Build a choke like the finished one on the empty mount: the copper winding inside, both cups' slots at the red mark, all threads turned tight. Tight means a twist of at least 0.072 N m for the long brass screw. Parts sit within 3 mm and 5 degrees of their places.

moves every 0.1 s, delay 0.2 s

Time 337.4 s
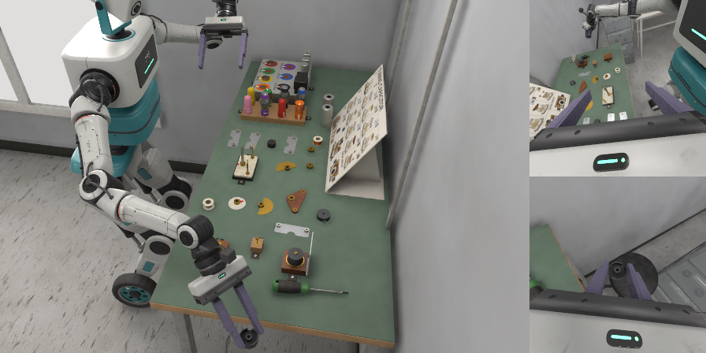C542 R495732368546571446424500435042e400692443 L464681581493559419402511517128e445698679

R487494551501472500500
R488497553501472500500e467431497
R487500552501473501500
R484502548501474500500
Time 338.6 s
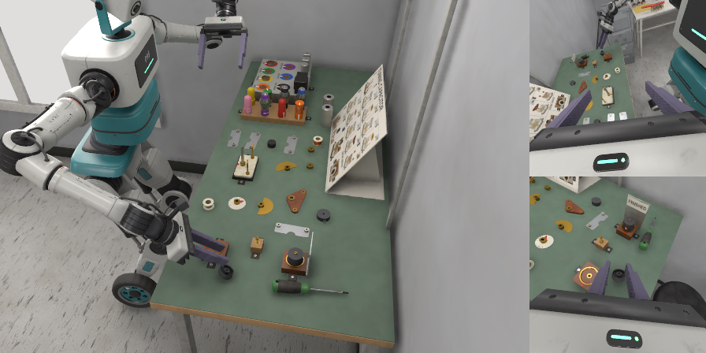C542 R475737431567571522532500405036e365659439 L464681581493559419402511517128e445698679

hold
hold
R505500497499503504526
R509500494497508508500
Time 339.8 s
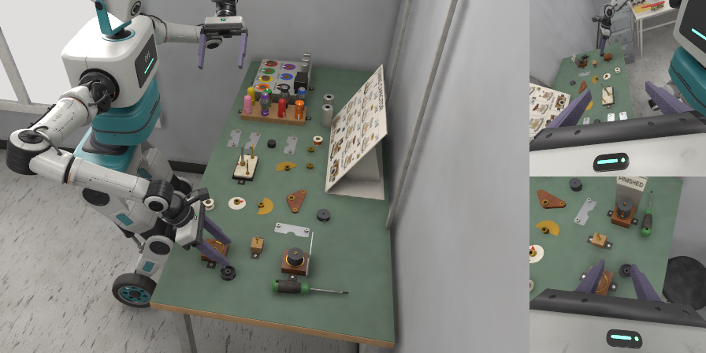C542 R477741434555584500497501400062e370658438 L464681581493559419402511517128e445698679

R501502493499527499500
R501503493498527498500
R501505492497527497500
R501507492496525496500
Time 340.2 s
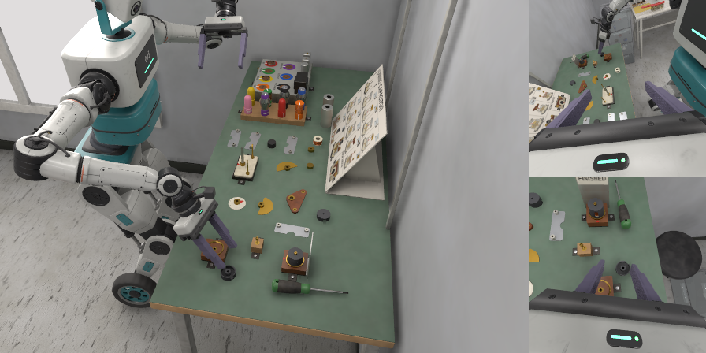C542 R478742431550584478458501409062e373663437 L464681581493559419402511517128e445698679

R501509492495520495500
R501508493495514495500
R500505496496507497500
hold
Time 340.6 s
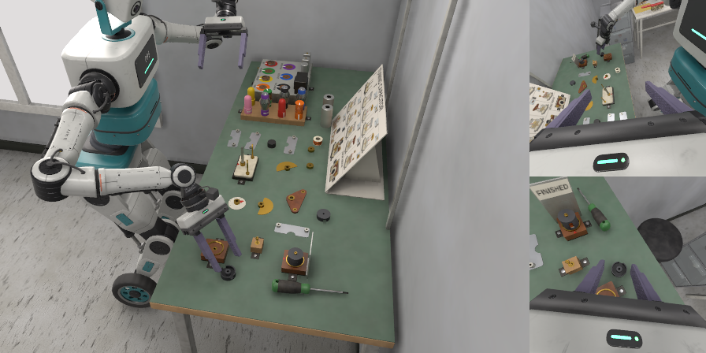C542 R478745428543579457429500430062e378678437 L464681581493559419402511517128e445698679

hold
hold
hold
R501504499
R501507497
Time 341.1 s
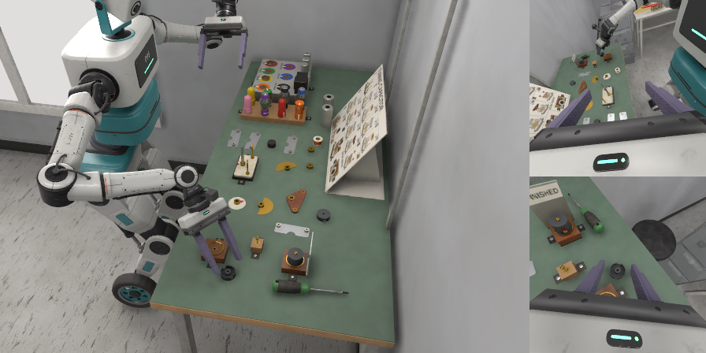C542 R478746427542577451424500435062e380682438 L464681581493559419402511517128e445698679

R501510496
R501511496
R501511498
R501508500
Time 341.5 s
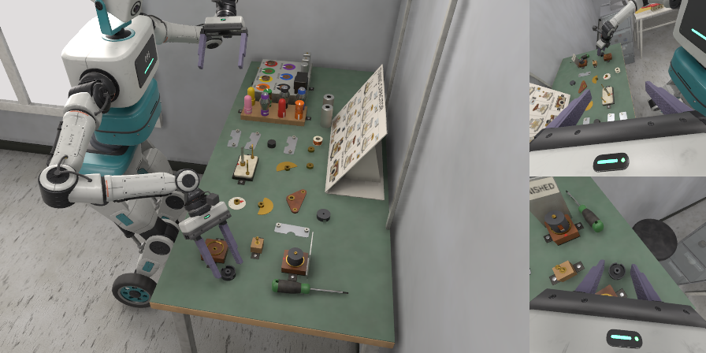C542 R479750426542577451424500435062e380683438 L464681581493559419402511517128e445698679

R500504500
hold
hold
R500500500501500500475
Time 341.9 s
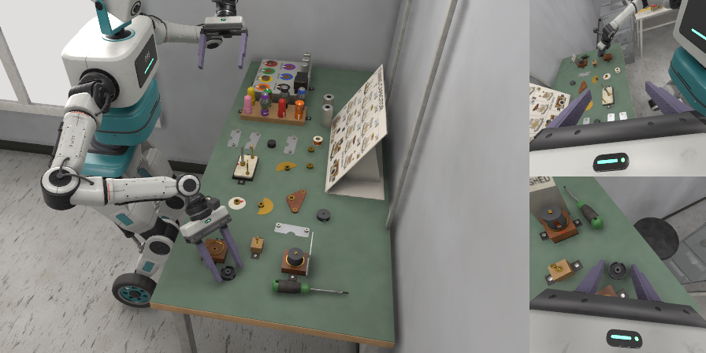C542 R479753426542577451424500434062e380685438 L464681581493559419402511517128e445698679

hold
hold
hold
hold
hold
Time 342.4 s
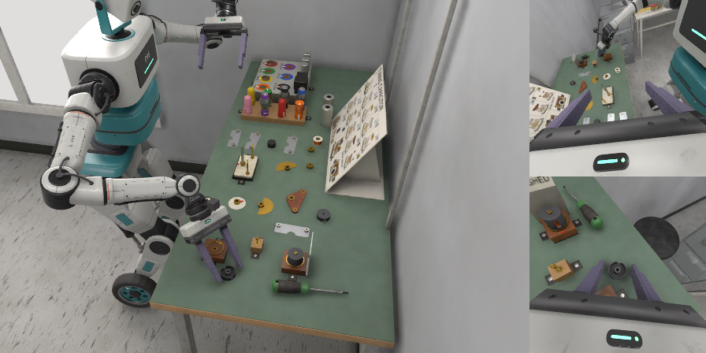C542 R479753425542577452424500434061e380685438 L464681581493559419402511517128e445698679

hold
R500500500500500500493
R500500500500500500504
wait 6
R500495500
R500488500
R500477500
R499468501500499500500
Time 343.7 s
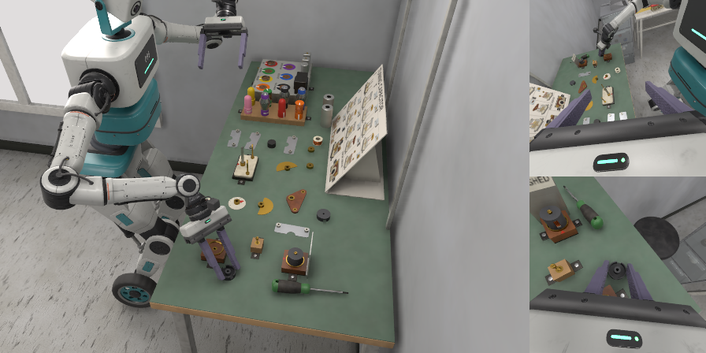C542 R479752426542577452424500434042e380684438 L464681581493559419402511517128e445698679

R498467505500493500500
R495473511500487500500
R493486517500481500500
R491497520500477500500e480447506
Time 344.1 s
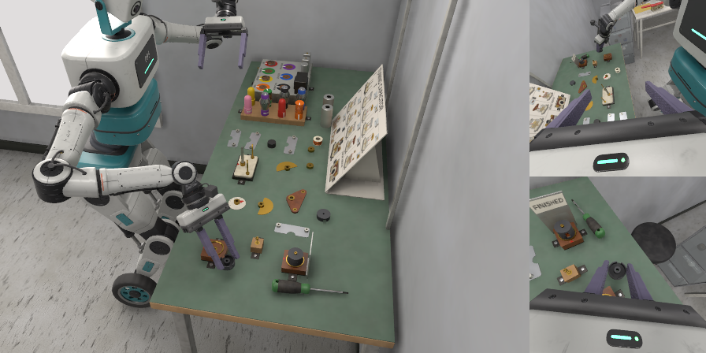C542 R479740426544577454427500431042e378676437 L464681581493559419402511517128e445698679

R490504521500475500500e484456509
R490508521500475500500
R489513522501475500500
R489515521501476500500
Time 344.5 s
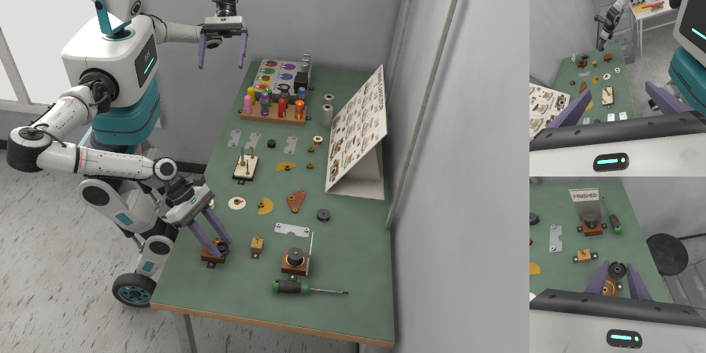C542 R475737435557576470454500411042e370654439 L464681581493559419402511517128e445698679

R492512517500481500500
R495509512500487500500
R497505506
hold
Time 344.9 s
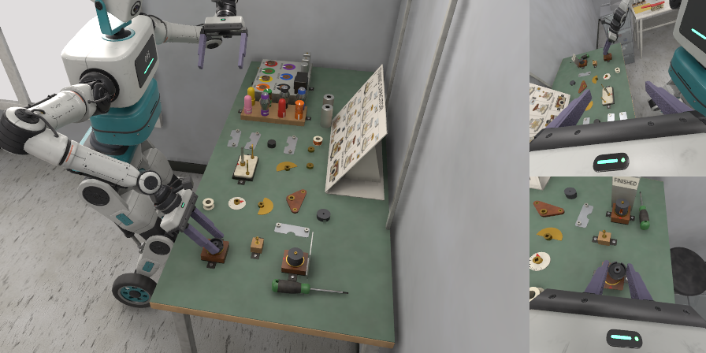C542 R470743443564577491486500401042e368645442 L464681581493559419402511517128e445698679

hold
R500499501500499500500
hold
R500500500500500500500
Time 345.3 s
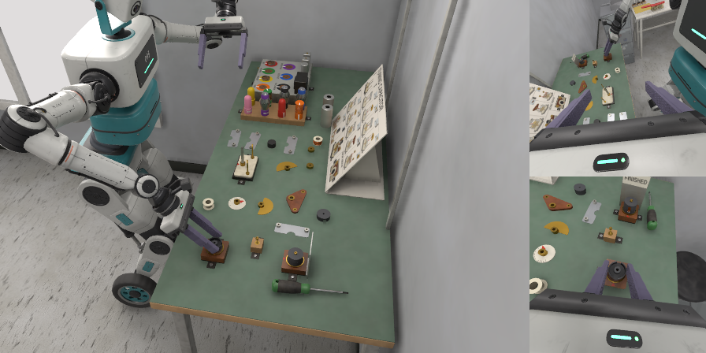C542 R470744445564577494491500400042e369644442 L464681581493559419402511517128e445698679

hold
hold
hold
R500503500
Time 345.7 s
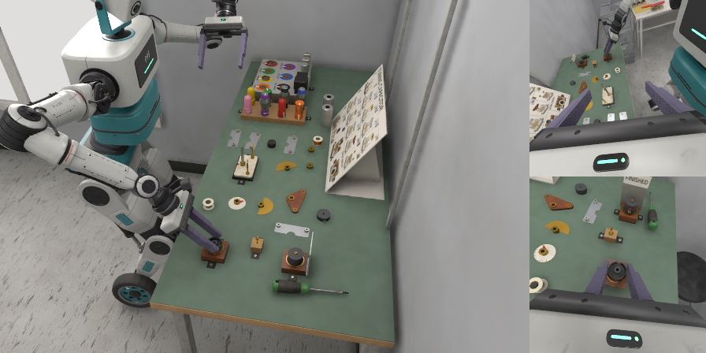C542 R470744445564577495492500400042e369644442 L464681581493559419402511517128e445698679

R499507501
R499508501
R500506500
hold
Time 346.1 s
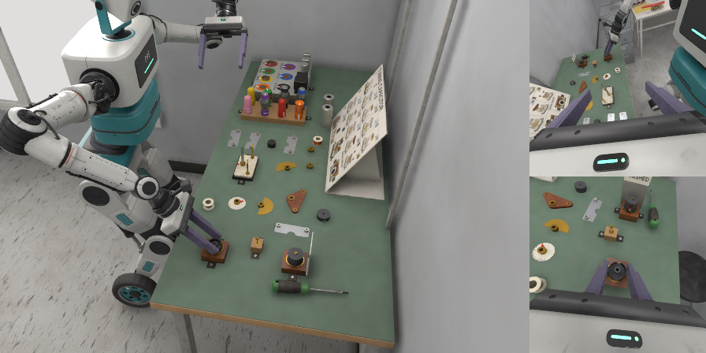C542 R469746445564577495492500400042e369646442 L464681581493559419402511517128e445698679

R500501500
R500500500
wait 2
R500500500500500501515
hold
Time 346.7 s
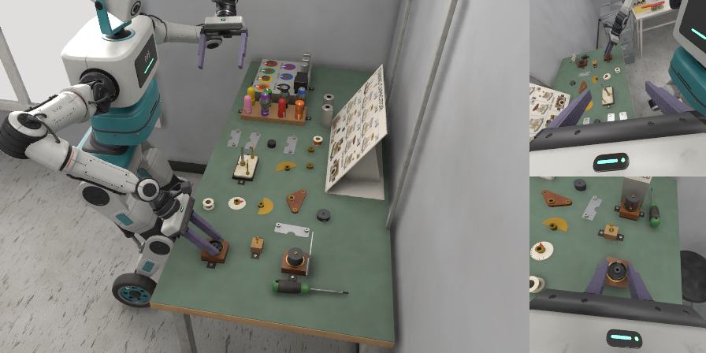C542 R469747445564577495492500400042e368648441 L464681581493559419402511517128e445698679

hold
hold
hold
hold
hold
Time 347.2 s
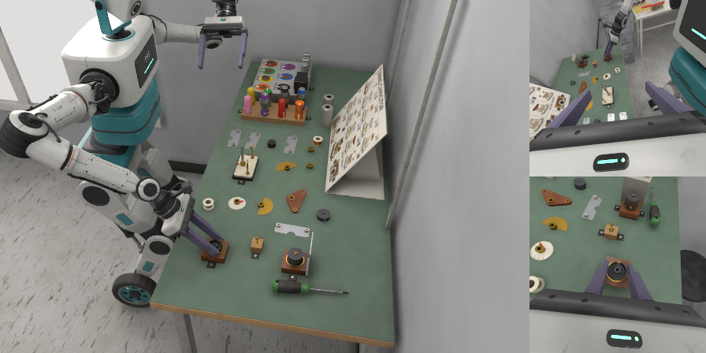C542 R469747445563577495492500400042e369647441 L464681581493559419402511517128e445698679

hold
hold
hold
R500494500
R501487502
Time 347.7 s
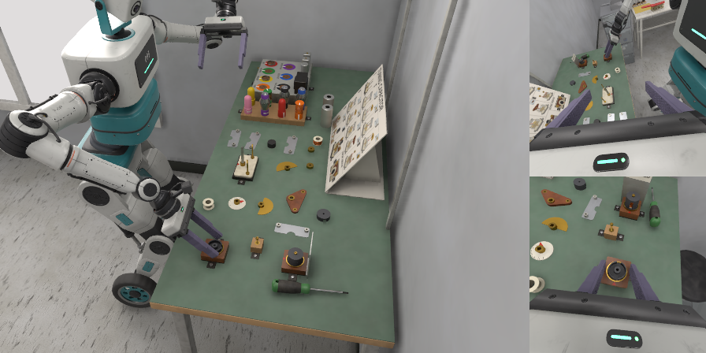C542 R469747445563577495492500400057e369647441 L464681581493559419402511517128e445698679

R509485514501499499500
R518488528501497499500e507506497
R526494541500495499500e513524491
R531499548500494499500
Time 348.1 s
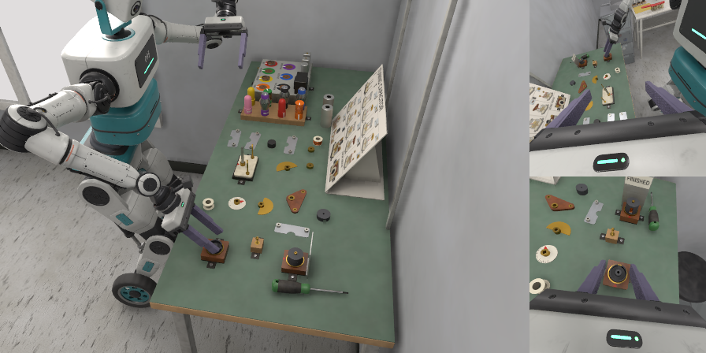C542 R471743447564577495492500400057e369645442 L464681581493559419402511517128e445698679

R531500548500494499500
R528499543500495499500
R529499544500495499500e521591504
R532499548501494498500
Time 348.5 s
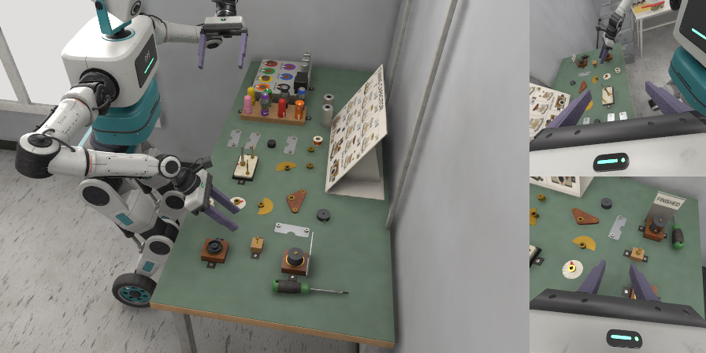C542 R483741467565576501501500400057e375664437 L464681581493559419402511517128e445698679

R534499553500493498500
R533501553500494499500
R533500553500494499500
R533499553501494499500
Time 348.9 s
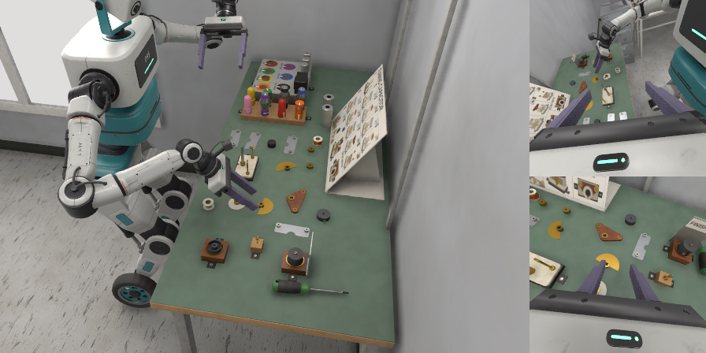C542 R497741488566575507510500400057e389700443 L464681581493559419402511517128e445698679

R533499553501494498500
R532500552500494498500
R532500551500494498500
R532499551501494499500
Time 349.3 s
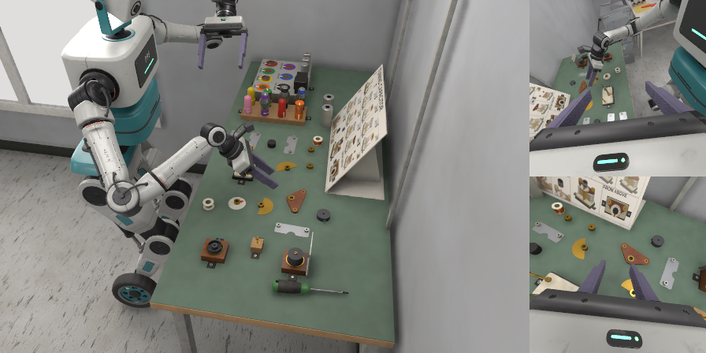C542 R511741511566574513518501402057e411714458 L464681581493559419402511517128e445698679

R532499552501494499500
R533499552501494498500
R533500551501494498500
R533500551501494498500
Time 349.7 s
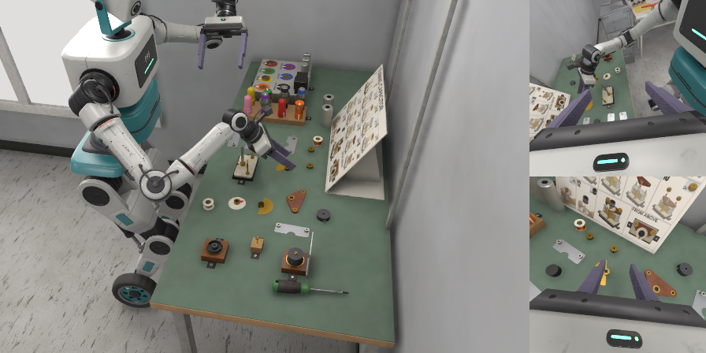C542 R526740534565573519527501404057e428716475 L464681581493559419402511517128e445698679

R532500551501494498500
R532500551500494498500
R530502547500494499500
R526505541501495499500
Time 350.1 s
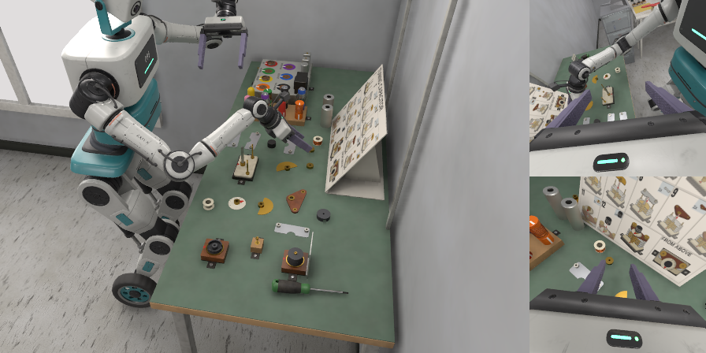C542 R540740557565572526537500407057e440712494 L464681581493559419402511517128e445698679

R519509527501497499500
R509513512501499499500
R503511503
R501506499
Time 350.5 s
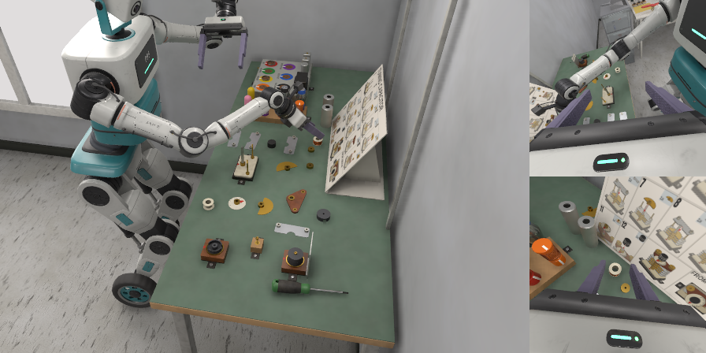C542 R551742575563572530544499410057e448705512 L464681581493559419402511517128e445698679

hold
hold
hold
hold
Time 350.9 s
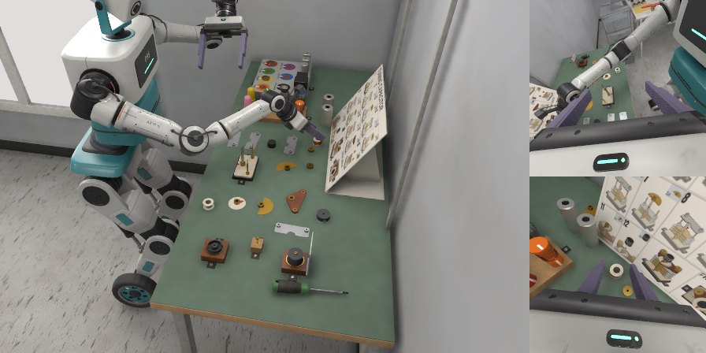C542 R552745576564571531544500410057e447706513 L464681581493559419402511517128e445698679

R500501500
R502503501
R503506502
R504508503
R504510502
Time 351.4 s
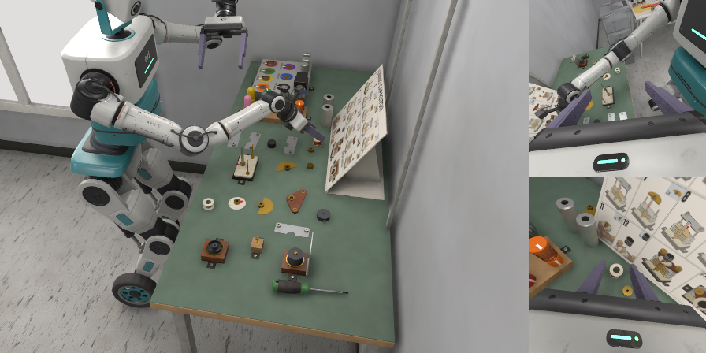C542 R552746576564571531543500410057e447706513 L464681581493559419402511517128e445698679

R502510501
R501508501
R500504500
hold
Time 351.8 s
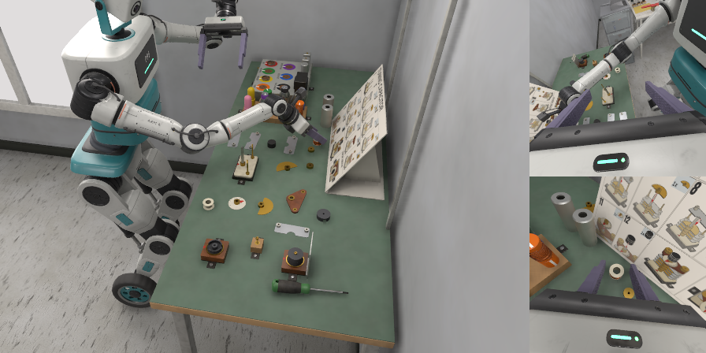C542 R553750577564571531543500410057e447706515 L464681581493559419402511517128e445698679

hold
R500500500500500500472
hold
hold
hold
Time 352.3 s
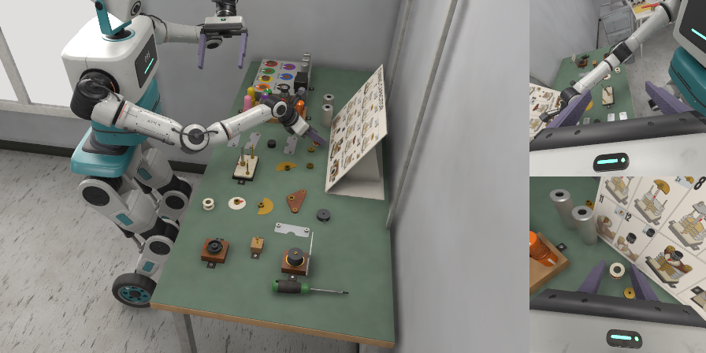C542 R553751577564571531543500410057e447706516 L464681581493559419402511517128e445698679

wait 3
R500500500500500500494
hold
hold
R500494500
R499486499
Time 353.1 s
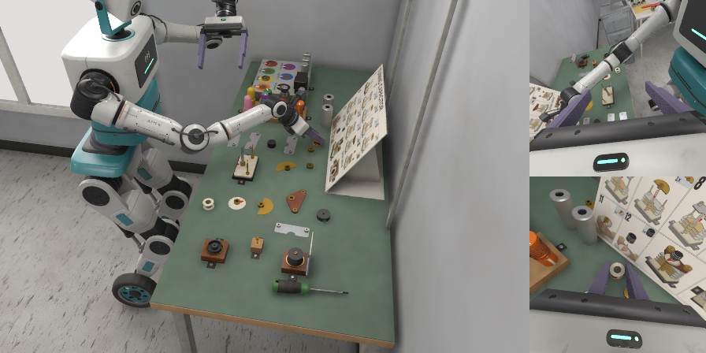C542 R553751577564571531543500410034e447706516 L464681581493559419402511517128e445698679

R494477490500501500500
R487471480500503500500
R481467469501504500500
R476466462500505500500
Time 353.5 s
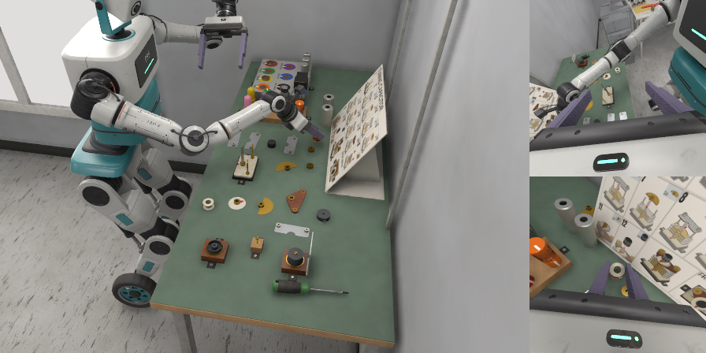C542 R552743574564571530542500409034e447706513 L464681581493559419402511517128e445698679

R474467458500506501500
R473470457500506501500e488503464
R471476454500506501500
R469483452500507500500
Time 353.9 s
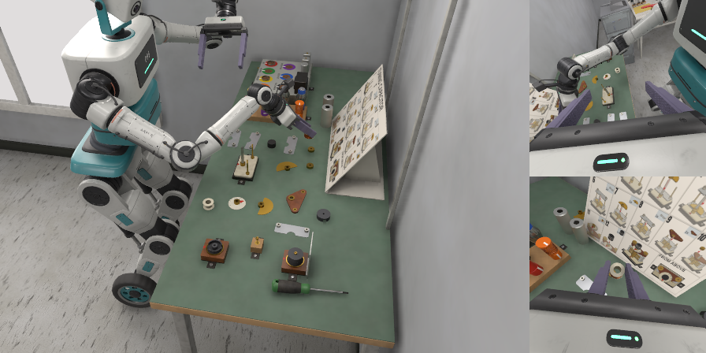C542 R541728557567570525535500406034e444707496 L464681581493559419402511517128e445698679

R468489450500507500500
R468495449499507501500
R468498449499508501500
R467500449500508501500
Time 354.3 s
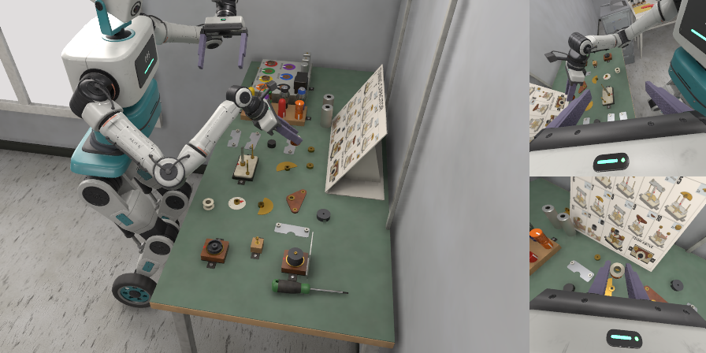C542 R528722536569570518525500403034e436709479 L464681581493559419402511517128e445698679

R467501449500507501500
R467501448500507501500
R467501448500508501500
R467501449500508500500
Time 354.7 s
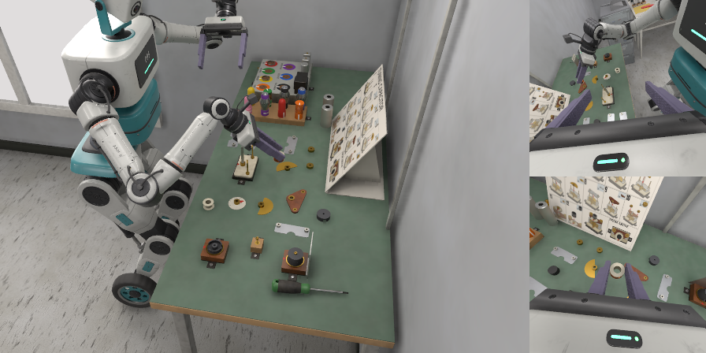C542 R513721514570570510514500401034e421710462 L464681581493559419402511517128e445698679

R467502449499507500500
R468502450499507501500
R473503457500506501500
R478505465500505500500e457466483
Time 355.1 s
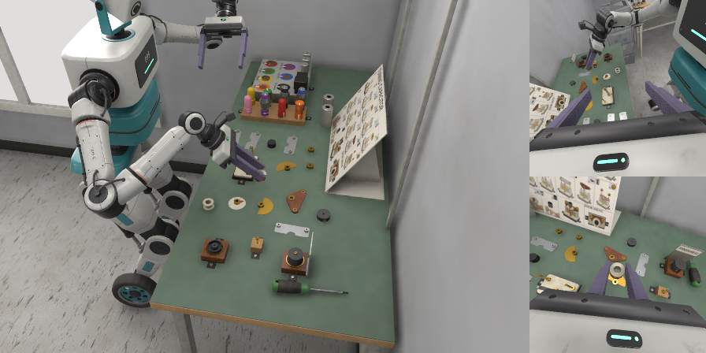C542 R499722491571570502503500400034e400703447 L464681581493559419402511517128e445698679

R480506469500505500500e461456486
R483506473500505500500e472429489
R487505481499503501500e485413495
R489505485499502501500e492425503
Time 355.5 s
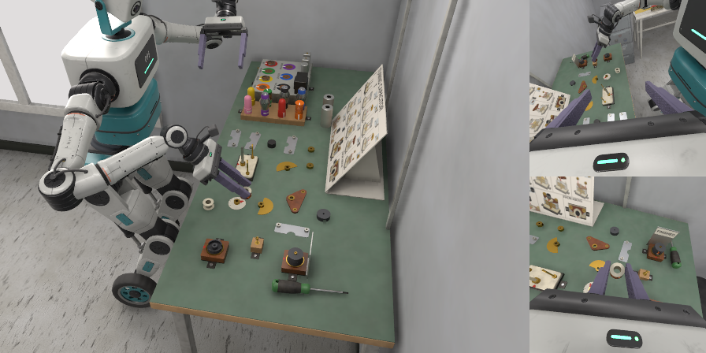C542 R489724476571570497495501400034e380686438 L464681581493559419402511517128e445698679

R489506483500502500500
R488506481500503500500
R487506479500503500500
R481513470500504500500
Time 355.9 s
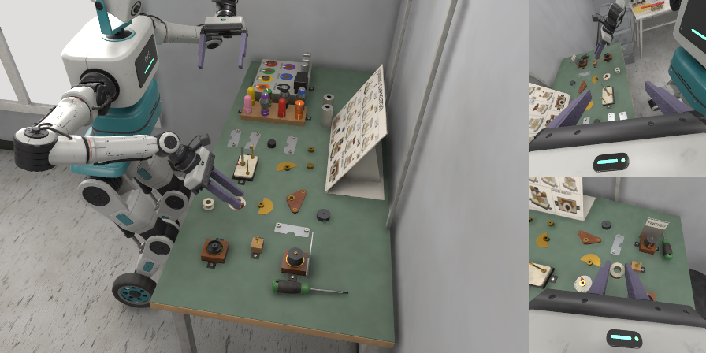C542 R484726468571570494492500400034e375656439 L464681581493559419402511517128e445698679

R474520460500506500500
R473523460500506501500
R477522466499505501500
R484516476499504501500
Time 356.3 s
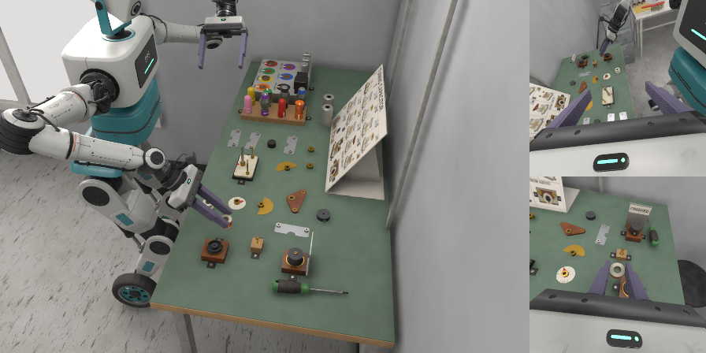C542 R475733454570570489485501401034e368646442 L464681581493559419402511517128e445698679

R490510486
R495505493
R499502498500501500500
hold
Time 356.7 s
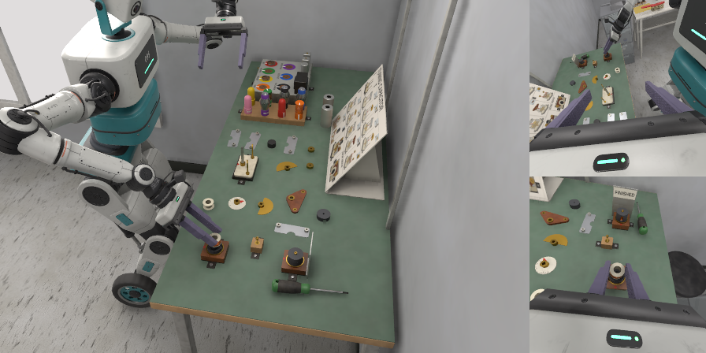C542 R469739445569571486480500402034e364646442 L464681581493559419402511517128e445698679

R500500501
hold
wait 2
R500503500
R499506500
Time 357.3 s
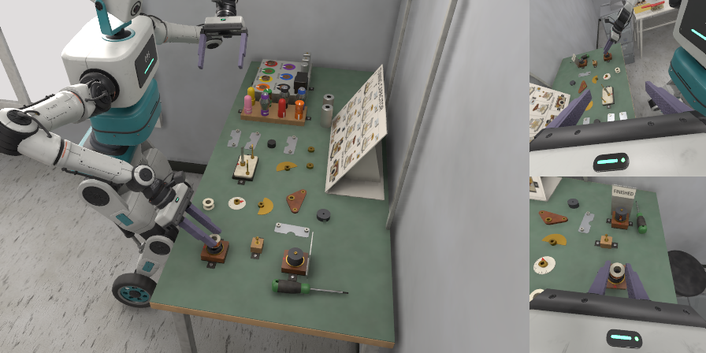C542 R469739445569571486480500402034e363647442 L464681581493559419402511517128e445698679

R499508500
R500507500
R500507500e498510497
R500506500e496510497
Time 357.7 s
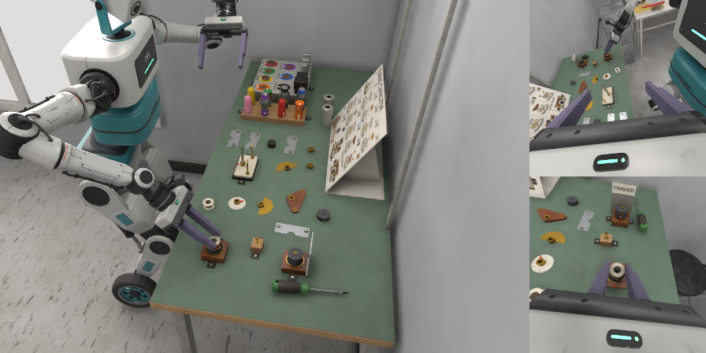C542 R469742445569571486480500402034e364649442 L464681581493559419402511517128e445698679

hold
hold
hold
R500500500
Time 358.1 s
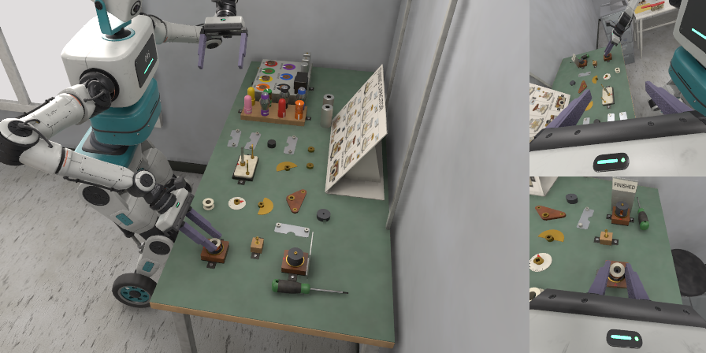C542 R469744445569571486480500402034e363652441 L464681581493559419402511517128e445698679

hold
hold
R500500500500499500515
hold
R500500500
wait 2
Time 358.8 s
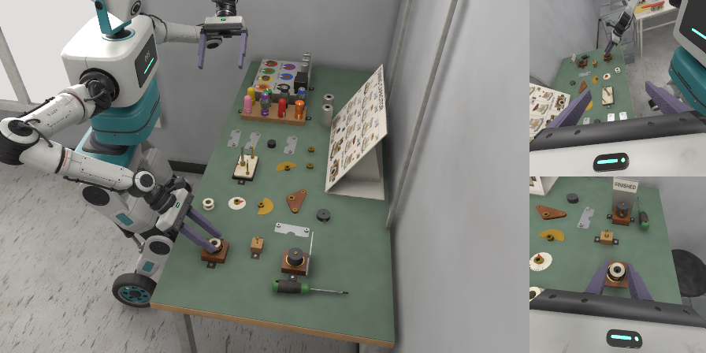C542 R469744445569571486481500402049e363652441 L464681581493559419402511517128e445698679

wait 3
R500494500
R501486500500501500513
R507477502501505503500
R515473505501509506500
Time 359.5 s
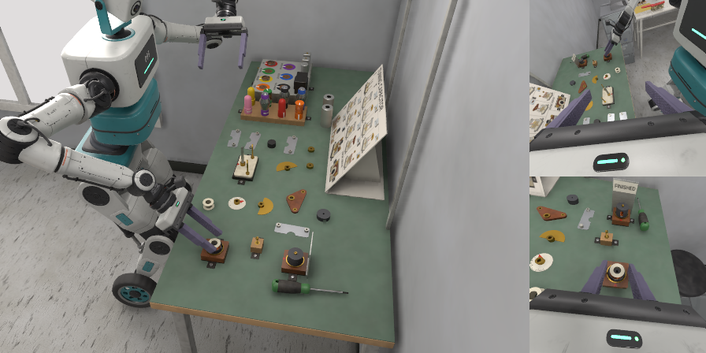C542 R469742445569571486480500402049e363651441 L464681581493559419402511517128e445698679

R524480510502508507500e520520492
R531490513502507507500e525551485
R534494514502507506500
R535496513502506504500e540581496
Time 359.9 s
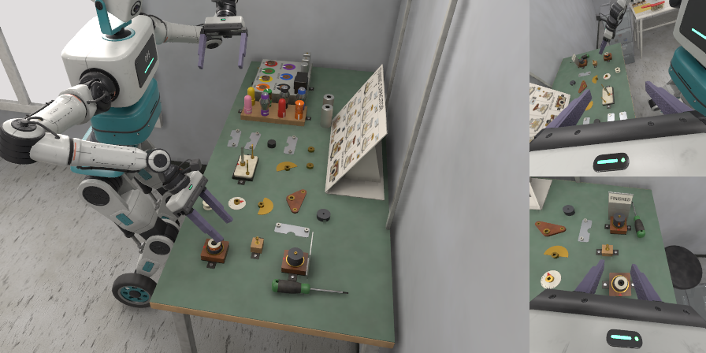C542 R477733448561577480470500405062e368652440 L464681581493559419402511517128e445698679

R537497512502505503500e548570507
R541497514501505503500e557553515
R547497517500507502500e564538522
R553496519499509500500
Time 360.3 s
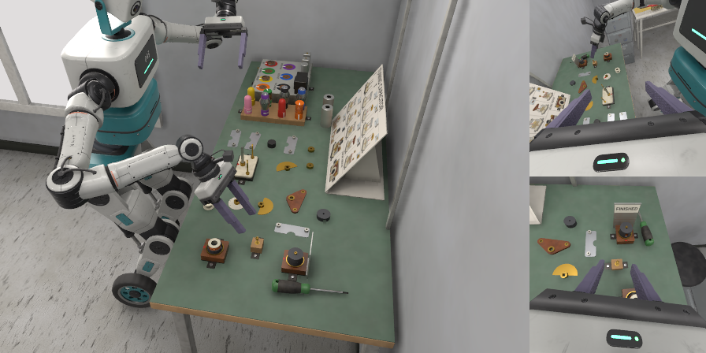C542 R493731454554581478462501408062e385684438 L464681581493559419402511517128e445698679

R555495520498511498500
R554498520498513496500
R551507523496512494500
R548516526495511493500e540504537
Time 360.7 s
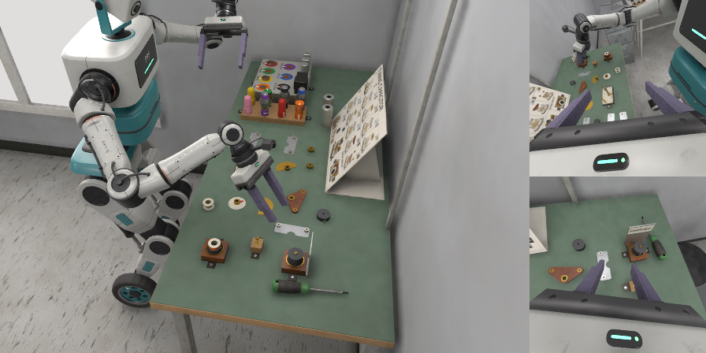C542 R516729462550581470449500414062e414698451 L464681581493559419402511517128e445698679

R545524527495508493500e535493532
R542527525496506494500e531487530
R536527523497504494500e527487529
R529524519498502495500e522488526
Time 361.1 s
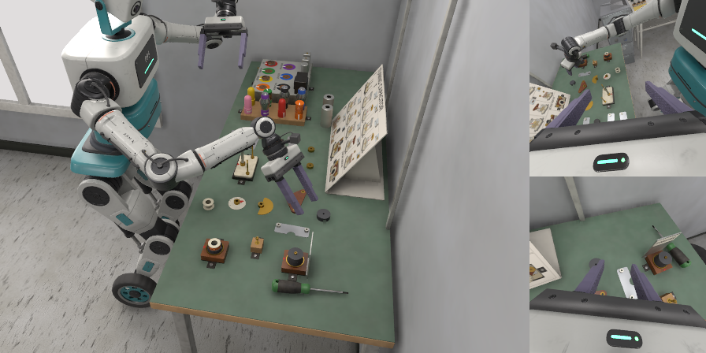C542 R537737474550575457437499423062e434698468 L464681581493559419402511517128e445698679

R520518512499501497500e515491520
R511512506500501498500e508495512
R504507503e503498504
R501503501
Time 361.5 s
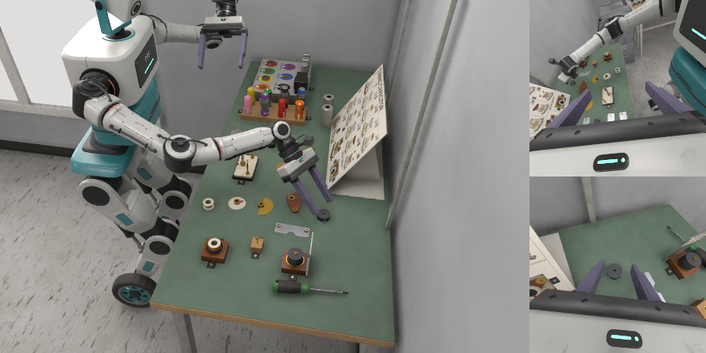C542 R548745481552571453434499425062e444692480 L464681581493559419402511517128e445698679

hold
hold
hold
hold
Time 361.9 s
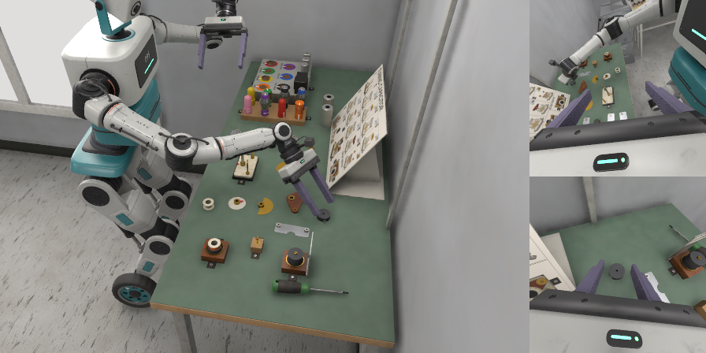C542 R549746481553571453433500425062e445692481 L464681581493559419402511517128e445698679

R501504499
R502508497e502498502
R503512497499500500500e503497504
R504512498
R502511499
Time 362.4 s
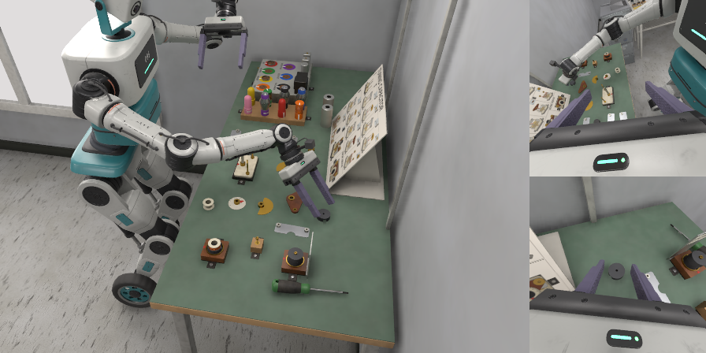C542 R549748481553571453433500425062e445692482 L464681581493559419402511517128e445698679

R500509499
R500505500
hold
hold
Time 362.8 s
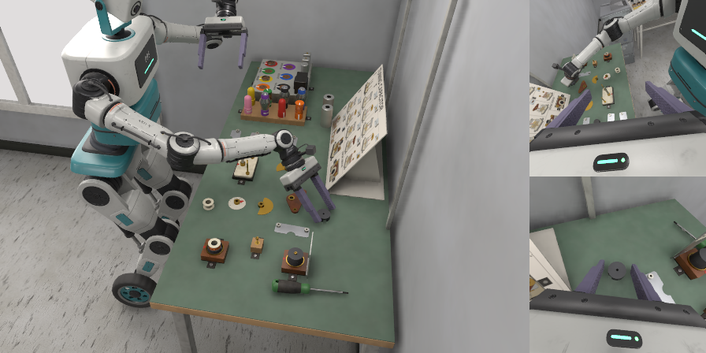C542 R550753480553570453433500425062e446693483 L464681581493559419402511517128e445698679

R500500500500500500474
hold
hold
hold
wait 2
